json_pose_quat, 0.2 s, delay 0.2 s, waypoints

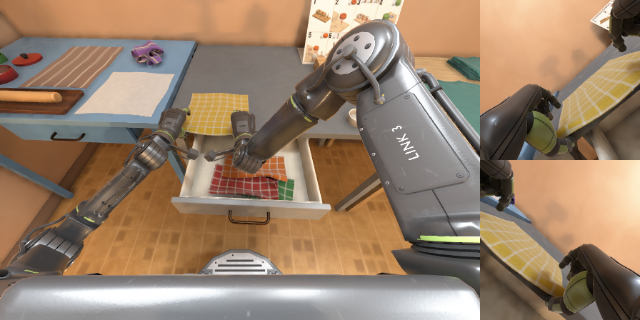R 570 5 857, 67 -2 -74, 74 12 67, 37, tips 15 11 125, 15 83 126, 6 43 74, -10 40 66, -21 39 60. L 580 196 858, 67 -3 -74, -73 17 -66, 38, tips 15 -10 124, 15 -83 125, 6 -44 74, -10 -41 66, -21 -39 60. Base. Head 0 54. Camera 95 2 1308, 58 0 -82, 0 -100 0
{"right": {"position": [0.570, 0.005, 0.857], "rotation": [0.277, 0.621, 0.696, 0.231], "gripper": 0.037, "thumb": [0.015, 0.011, 0.125], "index": [0.015, 0.083, 0.126], "middle": [0.006, 0.043, 0.074], "ring": [-0.010, 0.040, 0.066], "little": [-0.021, 0.039, 0.060]}, "left": {"position": [0.580, 0.196, 0.858], "rotation": [0.265, -0.595, 0.719, -0.242], "gripper": 0.038, "thumb": [0.015, -0.010, 0.124], "index": [0.015, -0.083, 0.125], "middle": [0.006, -0.044, 0.074], "ring": [-0.010, -0.041, 0.066], "little": [-0.021, -0.039, 0.060]}, "base": [0.000, 0.000, 0.000], "head": [-0.001, 0.951]}

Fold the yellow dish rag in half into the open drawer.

{"right": {"position": [0.566, 0.005, 0.865], "rotation": [0.274, 0.622, 0.697, 0.230], "gripper": 0.038, "middle": [0.006, 0.043, 0.075]}, "left": {"position": [0.578, 0.195, 0.863], "rotation": [0.265, -0.594, 0.720, -0.241], "gripper": 0.039, "middle": [0.006, -0.043, 0.075], "little": [-0.021, -0.038, 0.059]}, "head": [0.001, 0.950]}
